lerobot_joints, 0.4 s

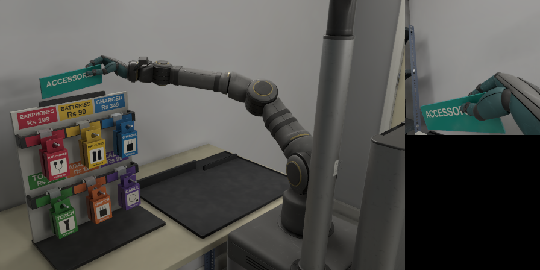R joints 21 55 77 61 32 19 -28, 625 313 484, 4 96 -28, 86 11 51, 0, tips 17 36 104, 17 46 105, 3 43 105. Torso joints 579. Base. Camera -408 795 682, 70 -63 -34, -67 -74 0
{"j1.pos": 21.4, "j2.pos": 54.8, "j3.pos": 77.1, "j4.pos": 61.0, "j5.pos": 31.6, "j6.pos": 19.1, "j7.pos": -27.9, "grip.pos": 0, "thumb_x.pos": 17.0, "thumb_y.pos": 35.6, "thumb_z.pos": 104.3, "index_x.pos": 17.3, "index_y.pos": 46.4, "index_z.pos": 105.0, "middle_x.pos": 3.2, "middle_y.pos": 42.8, "middle_z.pos": 105.4, "t1.pos": 578.8, "forward.pos": 0.0, "left.pos": 0.0, "turn_left.pos": 0.0}

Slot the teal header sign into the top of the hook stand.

{"j1.pos": 23.0, "j2.pos": 56.3, "j3.pos": 79.1, "j4.pos": 63.6, "j5.pos": 32.0, "j6.pos": 16.9, "j7.pos": -29.9, "grip.pos": 0, "thumb_x.pos": 10.0, "thumb_y.pos": 59.6, "thumb_z.pos": 91.9, "index_x.pos": 16.5, "index_y.pos": 27.2, "index_z.pos": 95.4, "middle_x.pos": 3.7, "middle_y.pos": 36.2, "middle_z.pos": 101.9, "t1.pos": 578.9, "forward.pos": -0.1, "left.pos": 0.2, "turn_left.pos": 0.0}
